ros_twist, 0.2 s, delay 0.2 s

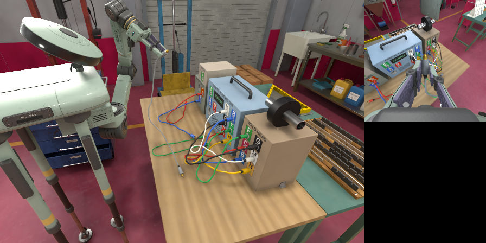R 474 -52 1320, 46 -64 -62, -81 -59 0, 17. Base. Camera 121 -824 1549, 42 70 -57, 86 -51 0

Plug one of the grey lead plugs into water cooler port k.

twist: {linear: {x: 0.000, y: 0.000, z: 0.000}, angular: {x: 0.00, y: 0.00, z: 0.00}}
gripper: {position: 0.000}
cmd_vel: {linear: {x: 0.059, y: 0.178}, angular: {z: 0.00}}
